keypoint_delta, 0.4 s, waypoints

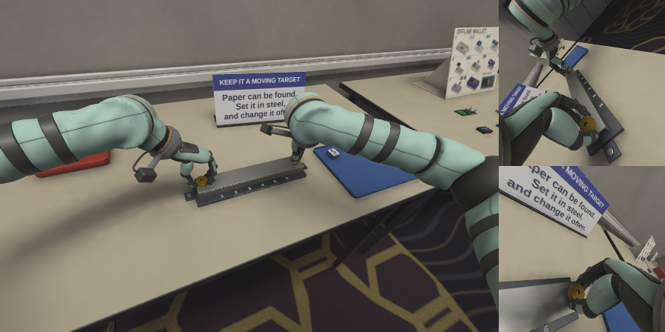R 154 372 417, 0 100 0, 46 0 89, 19, tips 10 23 104, 19 54 106, 6 54 105. L -86 373 322, 1 100 1, -89 1 -46, 21, tips 17 -22 104, 23 -57 106, 4 -53 105. Base. Head -14 27. Camera 1220, 5 70 71, 100 -7 0

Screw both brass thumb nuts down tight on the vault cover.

R499500500506499513495500484t517532484i498481493m498486493 L500500499481500490520499510t497513500i498489499m501484500 B500500500 E501500
